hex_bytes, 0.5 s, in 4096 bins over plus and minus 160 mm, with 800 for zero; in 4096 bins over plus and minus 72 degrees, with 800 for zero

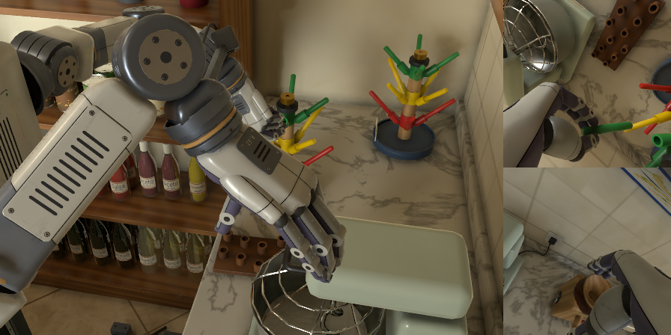R 21 414 393, 0 100 0, 93 0 -36, 96, tips 15 -12 123, 21 106 124, 4 106 125, -13 107 122, -28 104 102. L 46 645 945, 69 51 51, -10 -63 77, 6, tips 15 -35 124, 24 -56 126, 6 -56 126, -11 -42 56, -22 -42 51. Base. Camera 969, -1 63 78, 100 1 0

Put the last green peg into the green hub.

8008008008008008000008008008008008008008008008008008008008008008008648E88BA7C47EA836FFF800800800800800800800800800800800800800800800800800800
